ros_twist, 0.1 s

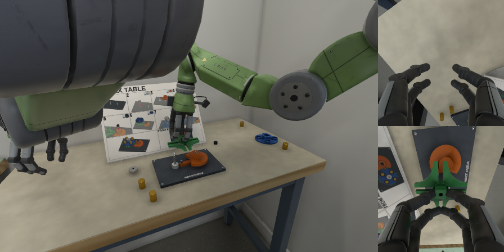R 454 -51 930, 6 19 -98, -96 28 0, 15, tips 19 -16 146, 18 16 146, -18 4 141, -18 -5 142. L 542 322 923, 0 0 -100, 74 -67 0, 43, tips 18 30 146, 18 -30 146, -18 -30 146, -18 30 146. Base. Camera -24 217 1183, 78 -51 -37, -56 -83 -3

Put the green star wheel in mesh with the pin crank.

right_twist: {linear: {x: -0.022, y: 0.093, z: -0.026}, angular: {x: -0.01, y: 0.01, z: 0.08}}
right_gripper: {position: 0.000}
right_thumb: {thumb_x: 0.000, thumb_y: 0.000, thumb_z: 0.000}
right_index: {index_x: 0.000, index_y: 0.000, index_z: 0.000}
right_middle: {middle_x: 0.000, middle_y: 0.000, middle_z: 0.000}
right_ring: {ring_x: 0.000, ring_y: 0.000, ring_z: 0.000}
left_twist: {linear: {x: 0.000, y: 0.003, z: -0.001}, angular: {x: 0.00, y: 0.00, z: 0.00}}
left_gripper: {position: 0.044}
left_thumb: {thumb_x: 0.000, thumb_y: 0.000, thumb_z: 0.000}
left_index: {index_x: 0.000, index_y: 0.000, index_z: 0.000}
left_middle: {middle_x: 0.000, middle_y: 0.000, middle_z: 0.000}
left_ring: {ring_x: 0.000, ring_y: 0.000, ring_z: 0.000}
cmd_vel: {linear: {x: 0.000, y: 0.000}, angular: {z: 0.00}}
